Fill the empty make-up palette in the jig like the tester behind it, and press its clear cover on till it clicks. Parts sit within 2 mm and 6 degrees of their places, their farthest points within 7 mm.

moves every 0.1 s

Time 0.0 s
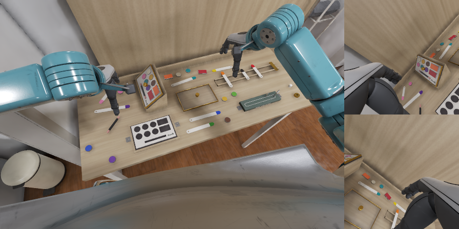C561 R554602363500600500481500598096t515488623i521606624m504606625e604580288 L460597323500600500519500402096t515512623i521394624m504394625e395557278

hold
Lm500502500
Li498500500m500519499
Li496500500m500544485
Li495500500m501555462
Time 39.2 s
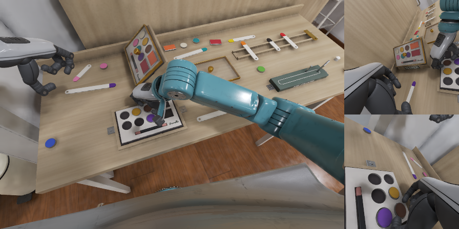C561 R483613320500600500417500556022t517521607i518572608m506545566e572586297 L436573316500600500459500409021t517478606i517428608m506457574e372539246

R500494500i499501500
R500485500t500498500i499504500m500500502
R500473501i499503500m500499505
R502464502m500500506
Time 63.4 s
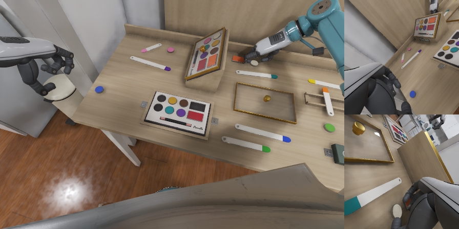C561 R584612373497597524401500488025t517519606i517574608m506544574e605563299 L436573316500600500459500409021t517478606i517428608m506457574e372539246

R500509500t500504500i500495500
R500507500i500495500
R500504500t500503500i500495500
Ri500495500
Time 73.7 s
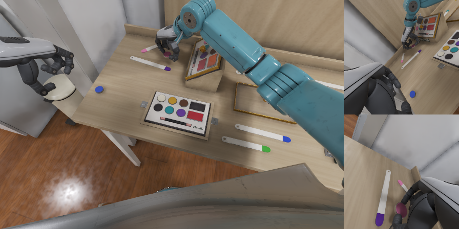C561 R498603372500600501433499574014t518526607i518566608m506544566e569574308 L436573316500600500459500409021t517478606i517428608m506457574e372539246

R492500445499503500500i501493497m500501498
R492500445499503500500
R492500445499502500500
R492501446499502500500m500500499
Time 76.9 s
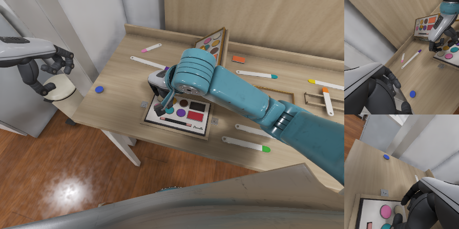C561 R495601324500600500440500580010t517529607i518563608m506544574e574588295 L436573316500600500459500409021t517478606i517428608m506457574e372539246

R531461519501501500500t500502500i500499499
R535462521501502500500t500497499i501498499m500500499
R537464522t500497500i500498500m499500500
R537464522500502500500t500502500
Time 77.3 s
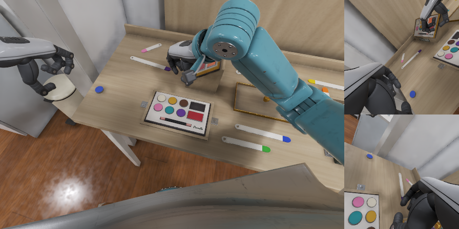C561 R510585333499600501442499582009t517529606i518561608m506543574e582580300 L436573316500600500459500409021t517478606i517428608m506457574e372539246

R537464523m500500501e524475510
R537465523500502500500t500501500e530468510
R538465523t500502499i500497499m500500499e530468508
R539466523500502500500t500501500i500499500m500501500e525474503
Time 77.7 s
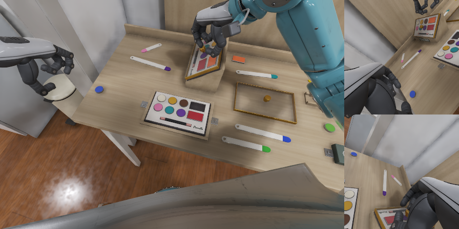C561 R526570342499600501444499583005t517532606i518560608m506543574e593568304 L436573316500600500459500409021t517478606i517428608m506457574e372538246

R540470524t500501499i500498499m500501500
R542480526501502500500t500501500i500501500m500500501
R545492527501502500500
R546507527501502500500
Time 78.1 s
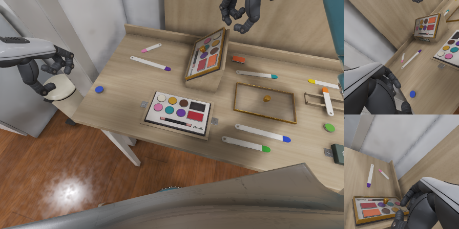C561 R542563352499600502446498584004t517533606i518560608m506544574e603561301 L436573316500600500459500409021t517478606i517428608m506457574e372539246

R545518526501502500500
R541527525500502500500
R539532524501502500500
R538535523501502500500
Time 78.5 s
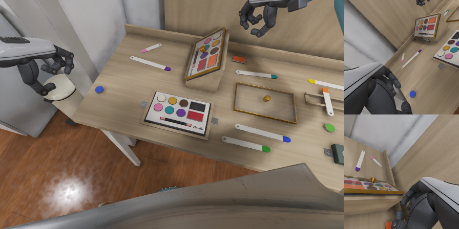C561 R562575364498600502448497586004t517533606i518561608m506544574e611563293 L436573316500600500459500409021t517478606i517428608m506457574e372539246

R537536522501502500500
R534539520501502500500
R531542518
R523543513
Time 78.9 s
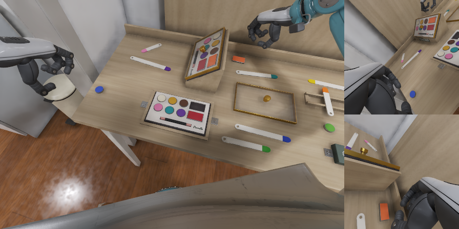C561 R576592372498600503450497587004t517533606i518561608m506544574e614567288 L436573316500600500459500409021t517478606i517428608m506457574e372539246

R514542509500501499500
R507535504
R502524501
R500512500
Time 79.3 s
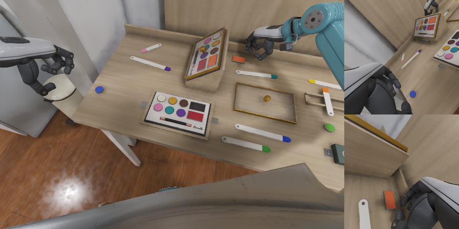C561 R579604373498600503451497587004t517533606i518561608m506544574e613571285 L436573316500600500459500409021t517478606i517428608m506457574e372539246

hold
hold
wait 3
Rt512506502i499506505m500500502
Rt534521500i496538511m498511532
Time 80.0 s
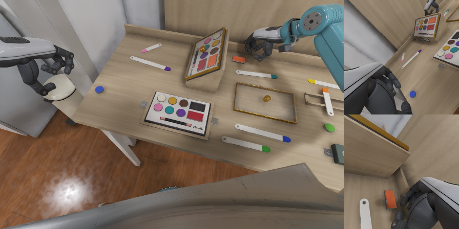C561 R579605373499600503451497587003t520534607i518562609m506543575e613571285 L436573316500600500459500409021t517478606i517428608m506457574e372539246

Rt545538489i502564502m497555551
Rt535550475i505567487m498600529
Rt509552467i508542482m500597494
Rt492537474i506522486m501562474
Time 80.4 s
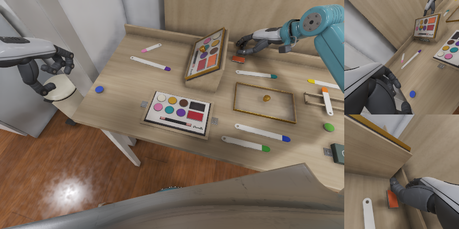C560 R579605372499600502450498586022t569584587i522631608m509613627e613571285 L436573317500600500459500409021t517478606i517428608m506457574e372539247

Rt489519486i504509492m497531484
R500498509502502501500t493504499i503501500m495515493
Rt496493509i503491508m493481503
Rt491485516i503482514m491434484
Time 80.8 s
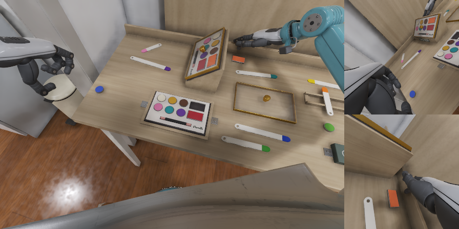C561 R578605373498600503449497586010t557601577i527637604m514615626e613571285 L436573316500600500459500409021t517478606i517428608m506457574e372539247

Rt482480517i503479515m491424447
Rt481483511i502484509m497448438
Rt484490507i501491505m500486456
Rt492497500i499489505
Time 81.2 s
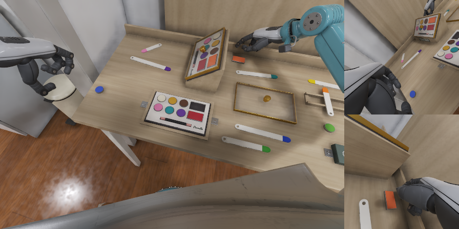C561 R579605374498600503451496587000t536581594i530616618m505540568e613571285 L436573316500600500459500409021t517478606i517428608m506457574e372539247

Rt497498500i499494503m500500495
R500501500t500498499m500500498
R499508500
R499516499
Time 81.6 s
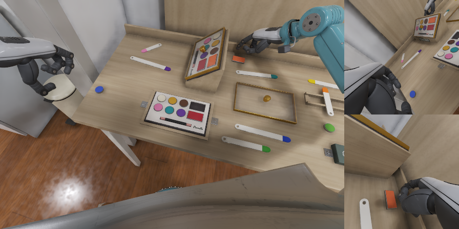C561 R579605374498600503451496587000t533579594i529610621m505540564e613572285 L436573316500600500459500409021t517478606i517428608m506457574e372539246

R500516499
R500512500
R500507500
R499505499
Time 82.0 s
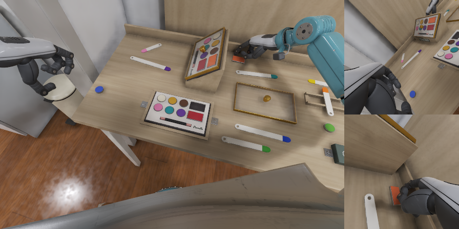C561 R578612373498600503451496587000t533578594i529610621m505540564e612574284 L436573316500600500459500409021t517478606i517428608m506457574e372539246

R499503495
R497501490
R497500487
R498500486
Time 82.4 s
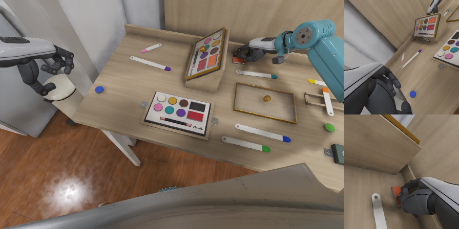C561 R577612370498600503451496587000t533578594i529610621m505540564e614574281 L436573316500600500459500409021t517478606i517428608m506457574e372539246

R498500486
R497500486
R497500487
R497500488
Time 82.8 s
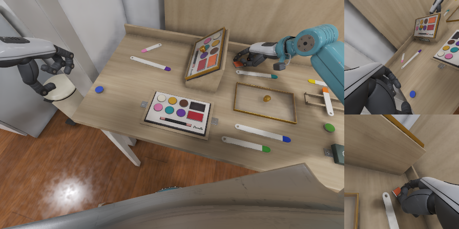C561 R576612364498600503451496587000t533578594i529610621m505540564e617574276 L436573316500600500459500409021t517478606i517428608m506457574e372539246

R498500492
hold
R500498502
R501497503
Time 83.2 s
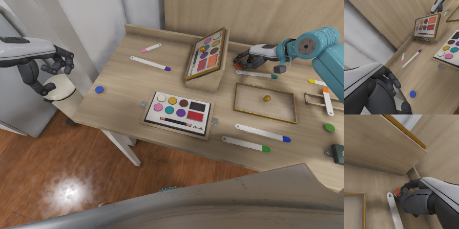C561 R576612362498600503451496587000t533578594i529610621m505540564e618573275 L436573316500600500459500409021t517478606i517428608m506457574e372539246

R501492502
R500488501
R500484501
R500483500
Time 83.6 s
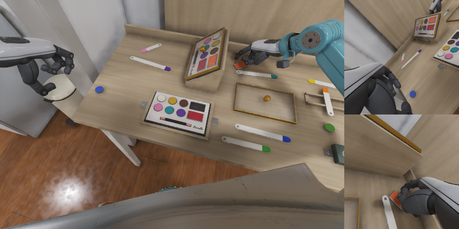C561 R576608363498600503451496587000t533578594i529610621m505540564e618572276 L436573316500600500459500409021t517478606i517428608m506457574e372539246

R500489500
R500496500
hold
hold
Rt499498503i499500500
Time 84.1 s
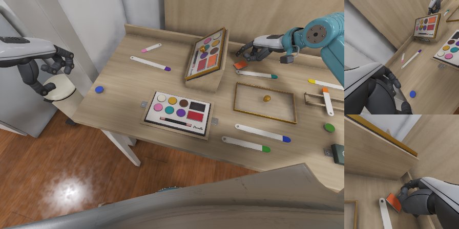C561 R576605363498600503451496587000t533578594i529610621m505540564e619571277 L436573316500600500459500409021t517478606i517428608m506457574e372539246

Rt498485515i496499501m500500502
Rt494457530i493498502m501501505
Rt489434529i491494503m501502507
Rt488433516i493496502m501501506
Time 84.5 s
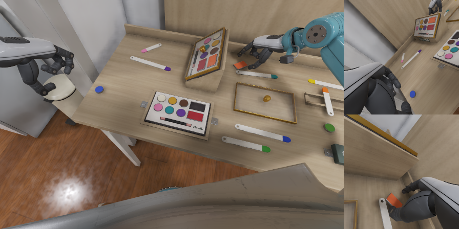C561 R576605363498600503451496587030t526529626i520606624m506541569e619571277 L436573316500600500459500409021t517478606i517428608m506457574e372539246

Rt488452502i494498501m500503506
Rt492474497i496500500m500502504
Rt495485496
hold
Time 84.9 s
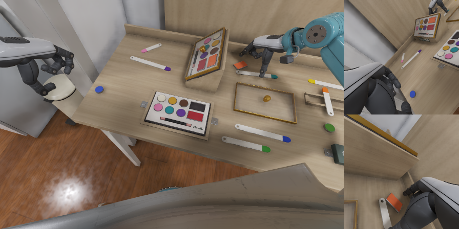C561 R576605363498600503451496587066t516493625i516605624m506543574e619571277 L436573316500600500459500409021t517478606i517428608m506457574e372539246

R500498500t499505500i499495502
R500494500t500513501i500489502
R500491500t500513499i500489501
R500491500t500510494i500491499
